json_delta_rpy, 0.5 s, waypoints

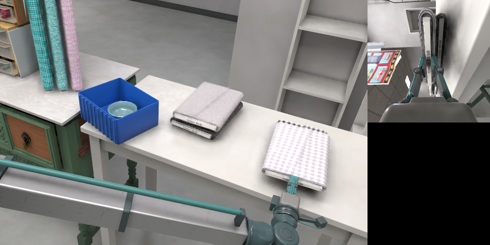R 675 -879 57, 100 6 0, 0 0 -100, 11. Base. Camera -162 -865 776, 76 33 -57, 43 -90 6

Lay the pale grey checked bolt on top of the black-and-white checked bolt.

{"arm": {"position": {"x": 63.2, "y": 4.5, "z": 7.5}, "rotation": {"roll": 0.0, "pitch": 0.1, "yaw": 0.0}, "grip": 0.00}, "base": {"forward": 0.0, "left": 0.1, "turn_left": 0.0}}
